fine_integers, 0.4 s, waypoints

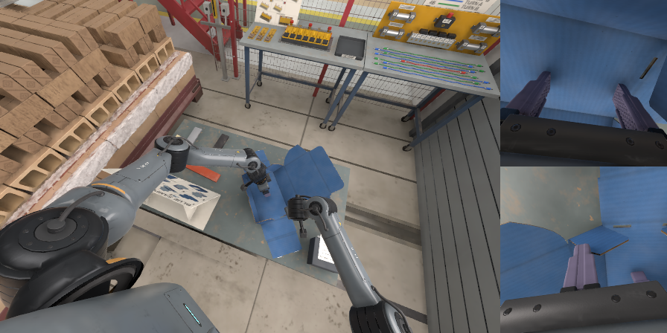R 499 16 101, 32 -3 -95, -81 51 -29, 0. L 521 215 18, 22 -13 -97, 53 85 0, 90. Base. Head 41 62. Camera 209 43 893, 35 31 -88, 66 -75 0
49873,1569,10130,-14133,24918,-2691,0,52130,21484,1781,7919,27823,-1022,8989,0,0,0,7201,10811

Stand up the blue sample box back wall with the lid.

49088,1980,9908,-14158,24977,-2609,2,51954,21451,912,7969,27754,-1140,9006,17,-20,0,7137,10828
